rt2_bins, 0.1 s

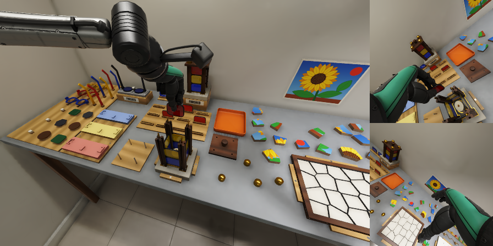R 408 -364 418, 1 0 -100, 100 -1 1, 96, tips 15 -12 123, 21 106 124, 4 106 125, -13 107 122, -28 104 102. L 488 96 217, 1 0 -100, -99 14 -1, 0, tips 15 -40 124, 24 -54 125, 6 -55 125, -10 -41 57, -21 -40 52. Base. Head 9 33. Camera 161 13 461, 72 13 -68, 15 -99 -3

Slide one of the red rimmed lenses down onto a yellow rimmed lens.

0 128 128 128 128 128 128 0 128 128 128 128 128 128 128 128 128 128 128 128 128 128 128 128 127 122 128 128 128 255 128 128 128 128 128 128 128 128 128 128 128 128 128 128 128 128 128 128 128 128
